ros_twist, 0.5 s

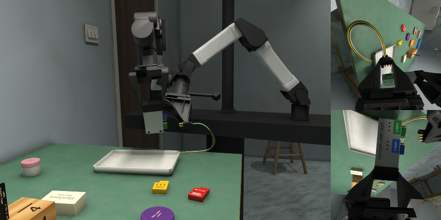R 500 -95 186, 31 23 -92, -49 87 6, 60. L 381 -35 109, 75 12 -65, 60 27 75, 30. Camera 1193 294 293, -88 -44 -16, -44 90 -3

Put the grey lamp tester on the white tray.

right_twist: {linear: {x: 0.000, y: 0.001, z: 0.000}, angular: {x: 0.00, y: 0.00, z: 0.00}}
right_gripper: {position: 0.055}
left_twist: {linear: {x: 0.014, y: -0.046, z: 0.004}, angular: {x: -0.10, y: -0.07, z: -0.07}}
left_gripper: {position: 0.026}
